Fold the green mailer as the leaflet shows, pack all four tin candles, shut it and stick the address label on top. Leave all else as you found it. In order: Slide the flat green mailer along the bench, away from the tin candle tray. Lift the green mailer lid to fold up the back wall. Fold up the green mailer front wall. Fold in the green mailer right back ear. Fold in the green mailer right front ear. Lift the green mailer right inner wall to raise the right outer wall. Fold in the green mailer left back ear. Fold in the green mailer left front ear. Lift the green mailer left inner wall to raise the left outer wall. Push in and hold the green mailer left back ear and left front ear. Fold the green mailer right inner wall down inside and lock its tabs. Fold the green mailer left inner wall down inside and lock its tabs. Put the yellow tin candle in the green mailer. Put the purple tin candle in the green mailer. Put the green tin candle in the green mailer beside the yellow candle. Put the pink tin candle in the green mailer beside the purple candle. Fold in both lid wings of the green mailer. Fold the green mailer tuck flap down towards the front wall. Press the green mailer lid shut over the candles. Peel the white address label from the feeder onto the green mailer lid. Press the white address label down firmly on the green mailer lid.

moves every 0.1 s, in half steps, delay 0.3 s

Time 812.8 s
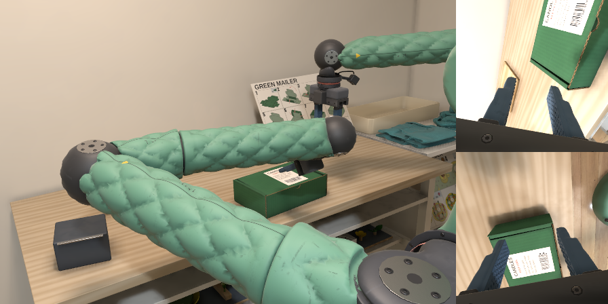C519 R568592560498600502556502417060e692535532 L527597514451550572528587459040e437566429

hold
R499496496
R496496495
R494496496
hold
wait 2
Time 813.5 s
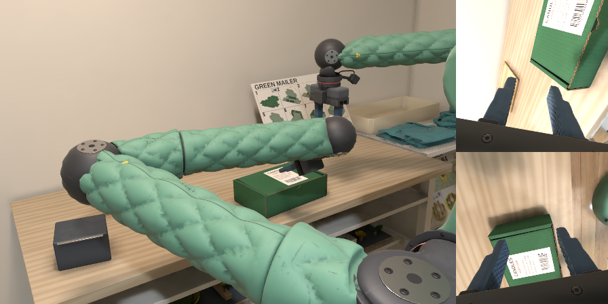C519 R568592560498600502556502417060e693535532 L527597514451550572528587459040e437566429

hold
hold
hold
hold
hold
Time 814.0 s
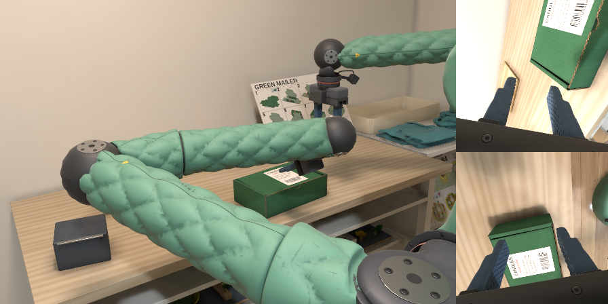C519 R568592560498600502556502417060e692534532 L527597514451550572528587459040e437566429

hold
hold
hold
hold
hold
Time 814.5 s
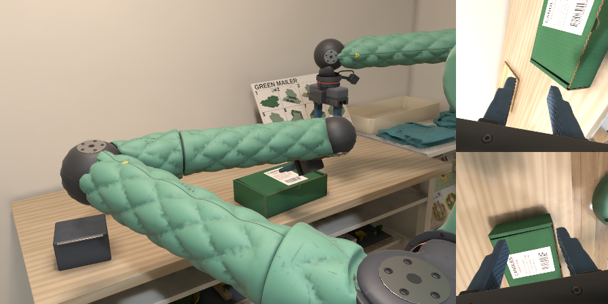C519 R567592560498600502556502417060e692534532 L527597514451550572528587459040e437566429

done
